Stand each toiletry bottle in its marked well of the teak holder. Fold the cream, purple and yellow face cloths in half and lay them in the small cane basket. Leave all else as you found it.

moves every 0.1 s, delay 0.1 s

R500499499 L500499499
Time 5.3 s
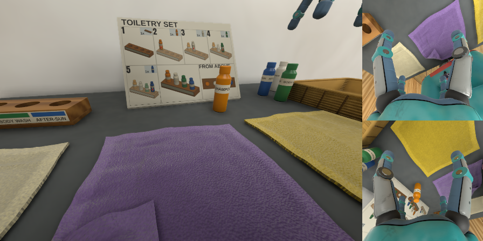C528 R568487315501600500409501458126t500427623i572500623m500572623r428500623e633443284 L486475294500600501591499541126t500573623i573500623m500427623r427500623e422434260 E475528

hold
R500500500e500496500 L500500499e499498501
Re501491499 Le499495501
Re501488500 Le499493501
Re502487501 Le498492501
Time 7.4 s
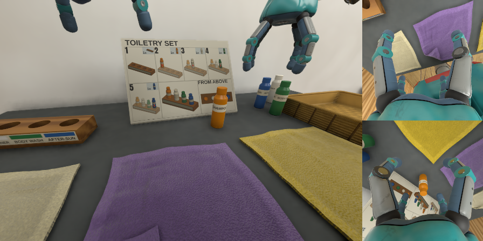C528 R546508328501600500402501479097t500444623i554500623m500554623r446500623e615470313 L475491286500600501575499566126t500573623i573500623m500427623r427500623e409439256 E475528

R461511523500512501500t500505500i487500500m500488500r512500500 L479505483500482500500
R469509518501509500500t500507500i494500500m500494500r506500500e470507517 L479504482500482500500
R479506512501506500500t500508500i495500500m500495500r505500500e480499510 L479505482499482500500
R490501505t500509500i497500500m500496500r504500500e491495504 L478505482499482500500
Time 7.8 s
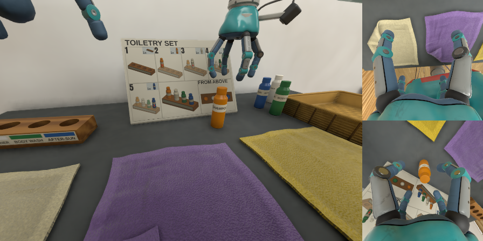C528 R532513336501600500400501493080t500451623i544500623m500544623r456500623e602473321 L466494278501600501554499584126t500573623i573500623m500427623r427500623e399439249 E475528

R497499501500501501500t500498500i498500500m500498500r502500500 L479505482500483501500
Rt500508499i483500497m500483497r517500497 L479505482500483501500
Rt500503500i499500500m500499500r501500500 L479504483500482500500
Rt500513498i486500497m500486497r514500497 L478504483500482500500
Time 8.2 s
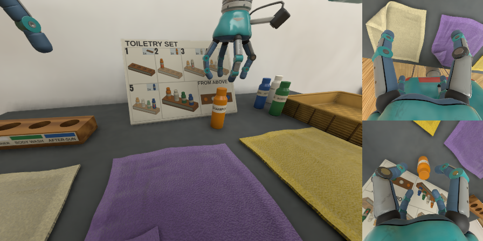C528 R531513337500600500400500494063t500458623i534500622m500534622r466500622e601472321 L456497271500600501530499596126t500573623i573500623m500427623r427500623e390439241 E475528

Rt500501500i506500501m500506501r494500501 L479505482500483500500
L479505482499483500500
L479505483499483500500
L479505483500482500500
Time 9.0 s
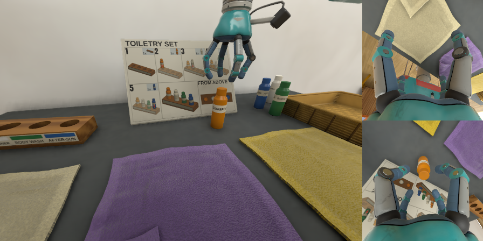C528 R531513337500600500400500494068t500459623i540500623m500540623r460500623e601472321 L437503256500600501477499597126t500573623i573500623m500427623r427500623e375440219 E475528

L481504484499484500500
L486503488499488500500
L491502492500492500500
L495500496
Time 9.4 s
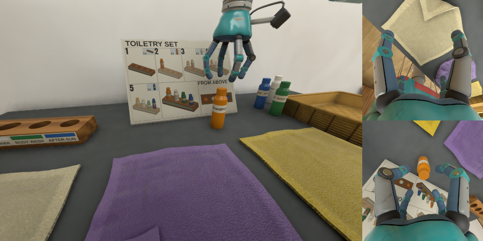C528 R531513337500600500400500494068t500459623i541500623m500540623r460500623e601472321 L430505251500600500459500591126t500573623i573500623m500427623r427500623e372442209 E475528

L498499498
hold
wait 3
R501498499 L501498499
R501497499 L501497499
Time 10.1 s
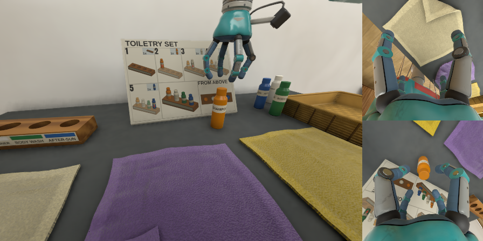C528 R531513337500600500400500494068t500459623i541500623m500540623r460500623e601472321 L430505251500600500458500591126t500573623i573500623m500427623r427500623e372442209 E475528

hold
hold
L500499499500499500500
hold
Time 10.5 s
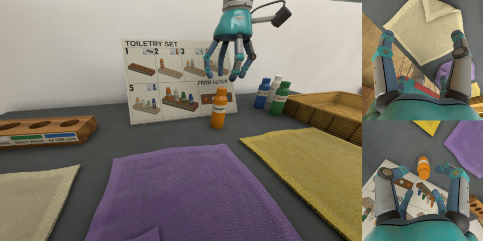C528 R531512337500600500400500494068t500459623i541500623m500540623r460500623e601472321 L430504251500600500458500591126t500573623i573500623m500427623r427500623e372442208 E475528

R500503499t500505500i495500500m500495500r505500500
R498511499
R497519499m500495500r505500500
R498523499t500504500i495500500m500495500r505500500
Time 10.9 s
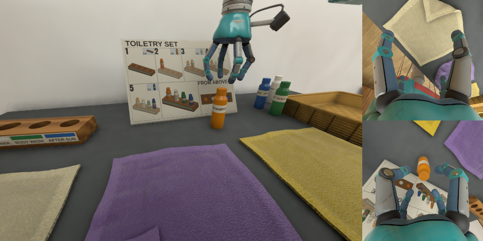C528 R531515337500600500400500494062t500462623i538500623m500538623r462500623e601473321 L430504251500600500458500591126t500573623i573500623m500427623r427500623e372442208 E475528

R499525500t500504500i495500500m500495500r505500500
R500525500501501500500t500504500i495500500m500495500r505500500
R500523500t500504500i495500500m500495500r505500500
R500518499500500500500t500504500i495500500m500495500r505500500
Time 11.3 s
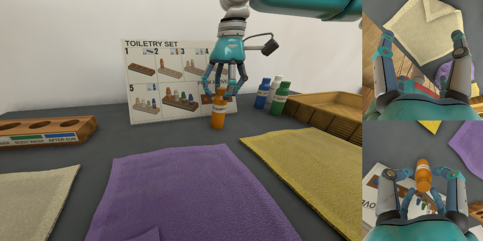C528 R530527337500600500400500494051t500468623i532500623m500532623r468500623e601480321 L430504251500600500458500591126t500573623i573500623m500427623r427500623e372442208 E475528

R501512499t500504500i495500500m500495500r505500500
Rt500504500i495500500m500495500r505500500
Rt500504500i495500500m500495500r505500500
Rt500504500i495500500m500495500r505500500
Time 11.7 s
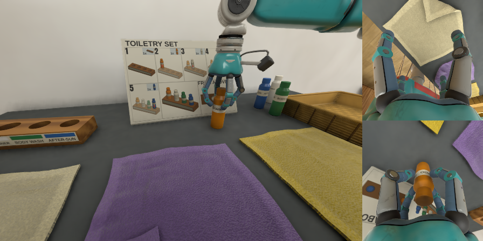C528 R530532337500600500400500494042t500472623i527500623m500527623r473500623e601481320 L430504251500600500458500591126t500573623i573500623m500427623r427500623e372442208 E475528

Rt500504500i495500500m500498500r505500500
Rt500504501i501500500m500501500r501500500
Rt500500501i498500499m500498499r501500499
Rt500503499i491500497m500491497r508500497
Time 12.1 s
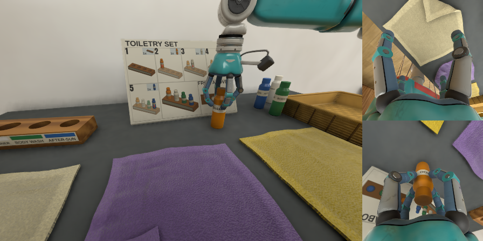C528 R530532337500600500400500494036t500476624i526500624m500526624r476500623e601481320 L430504251500600500458500591126t500573623i573500623m500427623r427500623e372442208 E475528

R500498499t500507496i484500494m500484494r514500494
R500494499t500511494i481500492m500481492r518500492
R500487499
R500478500t500510496i483500493m500483493
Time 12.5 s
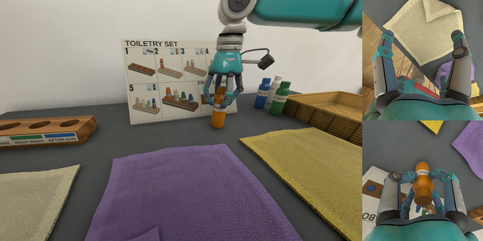C528 R530530337500600500400500494033t500477622i523500623m500523623r478500623e601480320 L430504251500600500458500591126t500573623i573500623m500427623r427500623e372442208 E475528

R500471499r516500493
R500471499m500484493
R500477499
R500486499
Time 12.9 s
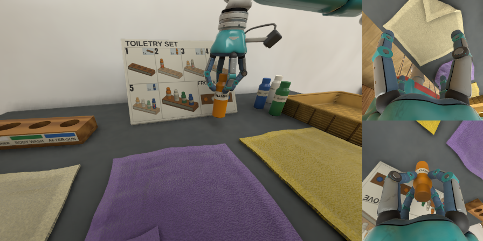C528 R530520337500600500400500494033t500476622i523500623m500522623r478500623e601477321 L430504251500600500458500591126t500573623i573500623m500427623r427500623e372442208 E475528

R500493499
hold
hold
B500500501
B496500508
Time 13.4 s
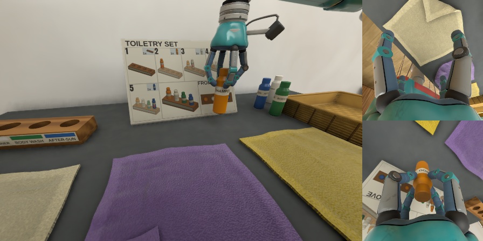C528 R530518337500600500400500494033t500476622i523500623m500522623r478500623e600475321 L430504251500600500458500591126t500573623i573500623m500427623r427500623e372442208 E475528

B489500522
B483500539
B477500552
R499498500 L500498499 B472501564
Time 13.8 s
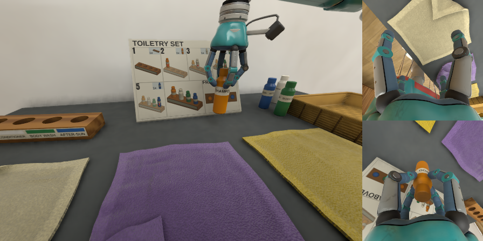C528 R530518337500600500400500494033t500476622i523500623m500522623r478500623e599475322 L430504251500600500458500591126t500573623i573500623m500427623r427500623e372442205 E475528

L500499499 B469502574
B469503582
R500499499500499500500 L500499499 B469505586
R499499500 B471506587
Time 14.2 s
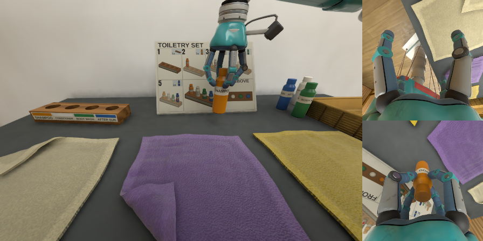C528 R529518337500600500400500494033t500476622i523500623m500522623r478500623e598475322 L430504251500600500458500591126t500573623i573500623m500427623r427500623e372442204 E475528

B476507581
B483509569
B490510554
R500499501 B497511535
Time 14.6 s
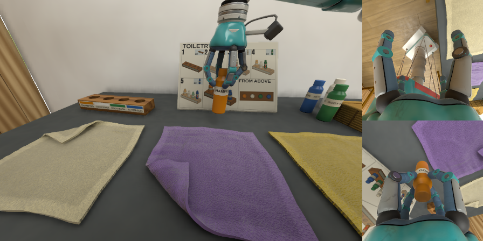C528 R529518337500600500400500493033t500476622i523500623m500522623r478500623e598475323 L430504250500600500458500591126t500573623i573500623m500427623r427500623e372442206 E475528

L500499501
R501499500500501500500 L500499502
R503498499t500511495i484499493r516499493 L501499501
Ri484499493r516499493 L502498498
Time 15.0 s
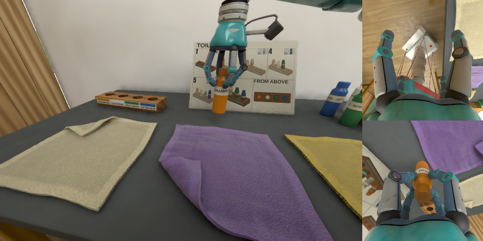C528 R529518337500600500400500494033t500476622i523500623m500522623r478500623e600475321 L430504251501600500458500591126t500573623i573500623m500427623r427500623e372441208 E475528

Ri484499493r516499493
Ri484499493r516499493
Ri484499493r516499493
Ri484498493r516498493
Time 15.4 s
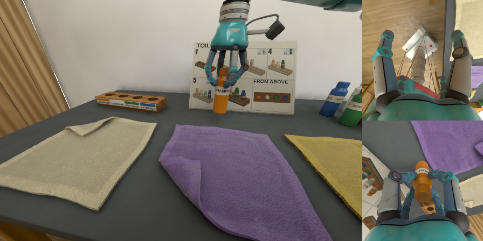C528 R530518337500600500400500494033t500477622i523500623m500522623r478500623e600475321 L430504251500600500458500591126t500573623i573500623m500427623r427500623e372442208 E475528

Ri484498493r516498493
Ri484498493r516498493 B501500502
Ri484498493r516498493 B503500510
Ri484498493r516498493 B509500524
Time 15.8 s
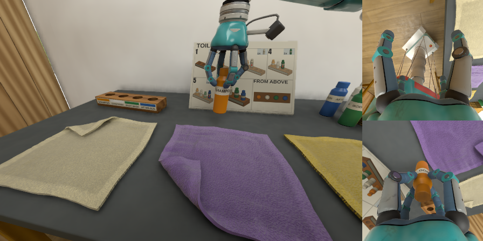C528 R530518337500600500400500494032t500477622i523500623m500522623r478500623e599475322 L430504251500600500458500591126t500573623i573500623m500427623r427500623e372442207 E475528

Ri484498493r516498493 B515501538
Ri484498493m499485493r516498493 L498500501 B519502546
R498499501i484498493m499485493r516498493 B522503553
Ri484498493m499485493r516498493 B524504554
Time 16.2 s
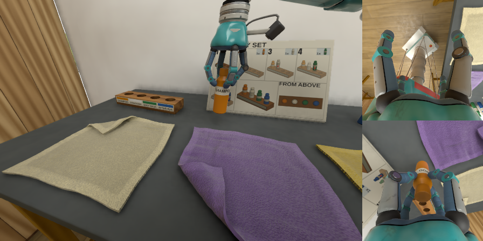C528 R530518337500600500400500494032t500477622i523500623m500522623r478500623e596475325 L430504251500600500458500591126t500573623i573500623m500427623r427500623e371442206 E475528

Ri484498493m499485494r516498493 B525507552
Ri484498493m499485494r516498494 B525508550
Ri484498493m499485494r516498494 L500499499 B524510546
Ri484498493m499485493r516498493 B521512538
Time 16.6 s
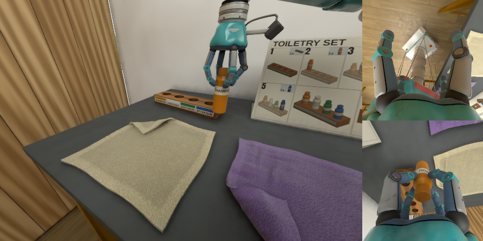C528 R529517337500600500400500494032t500477622i523500623m500523623r478500623e597475325 L430504251500600500458500591126t500573623i573500623m500427623r427500623e371442206 E475528

Ri484498493m499485493r516498493 B517514528
R501498499i484498493m499485494r516498493 B512515514
R503498499i484498493m499485494r516498493 L502498500 B507517500
R503498498i484498493m499485494r516498493
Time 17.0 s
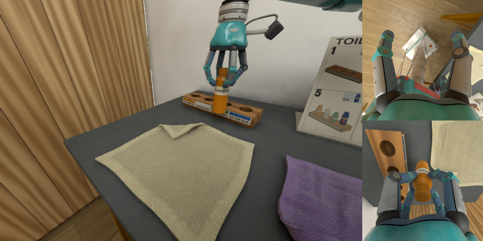C528 R530518337501600500400501494032t500477622i523500623m500523623r478500623e600475321 L430504251501600500458500591126t500573623i573500623m500427623r427500623e372442208 E475528

Ri484498493m499485494r516498493 L501498498
R500498498i484498493m499485494r516498493
Ri484498493m499485494r516498493
Ri484498493m499485494r516498493
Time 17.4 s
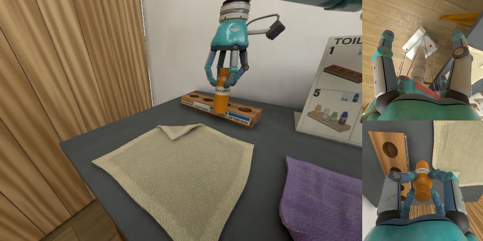C528 R530517337500600500400500494033t500477622i523500623m500523623r478500623e600475321 L430504251500600500458500591126t500573623i573500623m500427623r427500623e372442208 E475528

Ri484498493m499485494r516498493
Ri484497493m499485494r516497493
Rt500511495i484497493m499485494r516497493
Ri484497493m499485494r516497493
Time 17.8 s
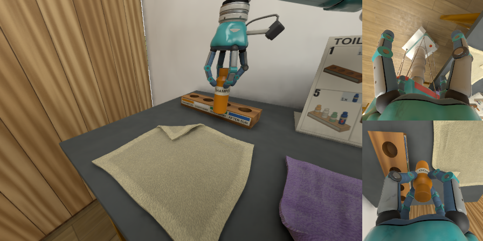C528 R530518337500600500400500494033t500477622i523500623m500523623r478500623e600475321 L430504251500600500458500591126t500573623i573500623m500427623r427500623e372442208 E475528

Ri484497493m499485494r516497493
R500498502i484497493m499485494r516497493 B500500500
R498498510i484497493m499485494r516497493
R494498521500501500500i484497493m499485494r516497493
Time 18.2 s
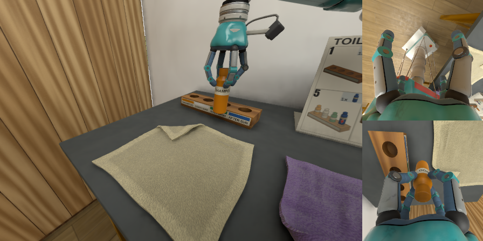C528 R530517338500600500400500494033t500477622i523500623m500523623r478500623e599475322 L430504251500600500458500591126t500573623i573500623m500427623r427500623e372442208 E475528

R492496531i484497493m499485494r516497493
R489495539500501501500i484497493m499485494r516497493
R488496544i484497493m499485494r516497493 L500499499
R488496546500502500500i484497493m499485494r516497493
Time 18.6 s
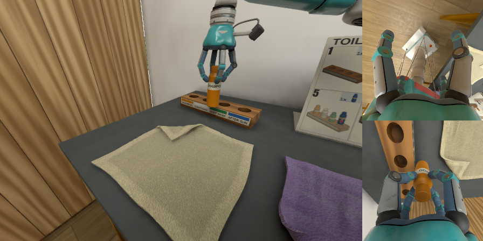C528 R525517353500600500400500496033t500477622i523500623m500523623r478500623e590475325 L430504251500600500458500591126t500573623i573500623m500427623r427500623e372442208 E475528

R488496545i484497493m499485494r516497493
R488496544501502501500i484497493m499485494r516497493
R488497543501502501500i484497493m499485494r516497493
R490499537i484497493m498485494r516497493
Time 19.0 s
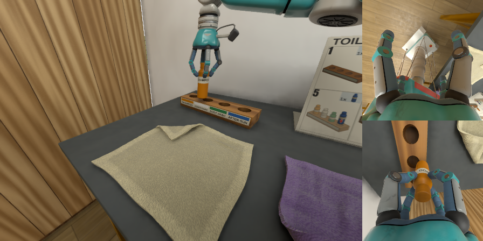C528 R520515373500600500400500499033t500477622i523500623m500523623r478500623e574474328 L430504251500600500458500591126t500573623i573500623m500427623r427500623e372442208 E475528

R494502524501501500500i484497493m498485494r516497493
R498503513i484497493m498485494r516497493
R500501506i484497493m498485494r516497493
R501499502i484497493m498485494r516497493 L500499500
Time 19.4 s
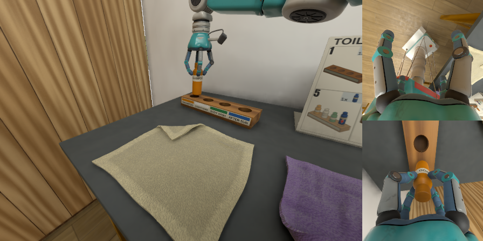C528 R517517383500600500400500500033t500477622i523500623m500523623r478500623e565473328 L430504251500600500458500591126t500573623i573500623m500427623r427500623e372442208 E475528

Rt500512495i485497493m498485494r516497493 L500499500
Ri485497494m498485494r516497493
Ri485497494m498485494r516497493
Ri485497494m498485494r516497493
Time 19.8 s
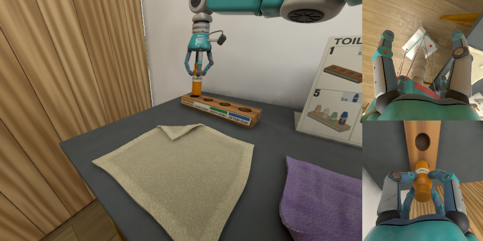C528 R517517383500600500400500500032t500477622i523500623m500523623r478500623e565473328 L430504251500600500458500591126t500573623i573500623m500427623r427500623e372442208 E475528

R499499500i484497493m498485494r516497493
R497499501i484497493m498485494r516497493
R495498502i484497493m498485494r516497493
R496497502i485497494m498486494r516497493
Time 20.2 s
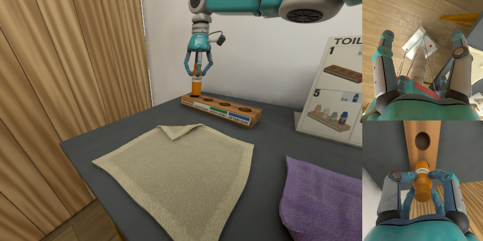C528 R516517384500600500400500500032t500477622i523500623m500523623r478500623e563472328 L430504251500600500458500591126t500573623i573500623m500427623r427500623e372442208 E475528

Ri485497494m498486494r516497493
Ri485497494m498486494r516497493
R500499499i485497493m498486494r516497493
Ri485497494m498486494r517497493
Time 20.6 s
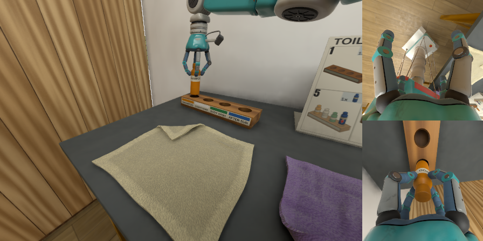C528 R516517384500600500400500500032t500477622i523500623m500523623r478500623e562472328 L430504251500600500458500591126t500573623i573500623m500427623r427500623e372442208 E475528

Ri485497494m498486494r517497493
R501499499i485497494m498486494r517497493
R501503499i485497494m498486494r516497493
R501506499i485497494m498486494r516497493
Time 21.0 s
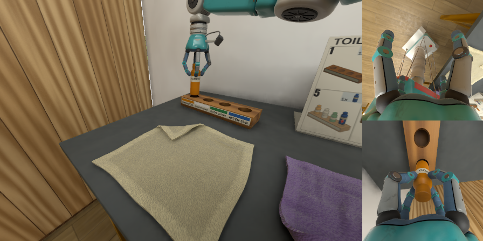C528 R516517384500600500400500500033t500477622i523500623m500523623r478500623e562473328 L430504251500600500458500591126t500573623i573500623m500427623r427500623e372442208 E475528

R500508499i485497494m498486494r516497493
R500509499i485497494m498486494r516497493
R500512499i485497494m498486494r517497493
R500513499i485497494m498486494r517497493
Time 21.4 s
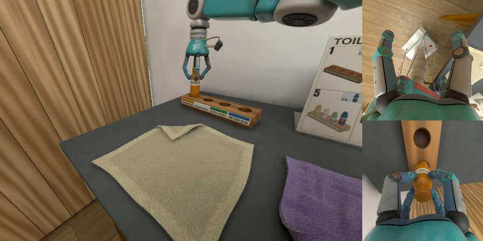C528 R516522384500600500400500500033t500477622i523500623m500523623r478500623e562475328 L430504251500600500458500591126t500573623i573500623m500427623r427500623e372442208 E475528

R500511499i485497493m498486494r517497492
R501507499i485497493m498486494r516497492
Ri485497493m498486494r516497492
Ri485497494m498486494r516497493
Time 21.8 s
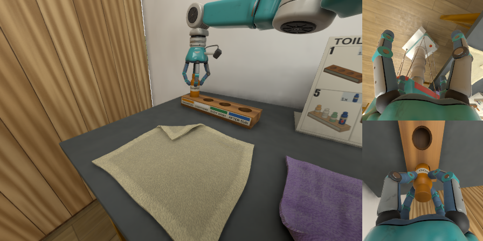C528 R516526384500600501400500499032t500477622i523500623m500523623r478500623e562477328 L430504251500600500458500591126t500573623i573500623m500427623r427500623e372442208 E475528

Ri485497494m498486494r516497493
Rt500511495i485497494m498486494r516497493
Rt500508497i490498496m499491496r511498496
Rt500502499i497499499m500498499r503499499
